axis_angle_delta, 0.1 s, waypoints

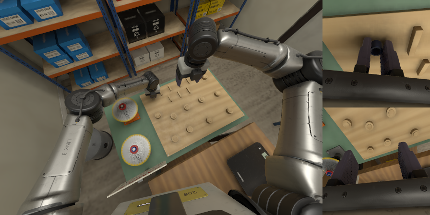R 460 -170 312, 0 0 -100, 3 -100 0, 69. L 570 -22 21, 0 0 -100, 0 -100 0, 20. Base. Camera 215 -11 688, 35 -7 -93, -19 -98 0

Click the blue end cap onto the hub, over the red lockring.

right position: 0.0 0.1 0.0
left position: 0.0 0.0 3.0; rotation: 0.03 -0.65 -0.76 0.4; gripper: 1.0
base: 0.0 0.0 0.0
